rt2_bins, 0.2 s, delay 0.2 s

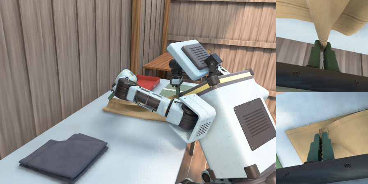R 427 -39 125, -13 -8 -99, -52 85 0, 4. L 732 298 74, 52 35 -78, -55 84 1, 8. Base. Camera -513 1007 636, 75 -57 -34, -59 -80 4

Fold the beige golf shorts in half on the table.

0 128 128 128 128 128 128 255 128 128 128 128 128 128 241 128 128 128
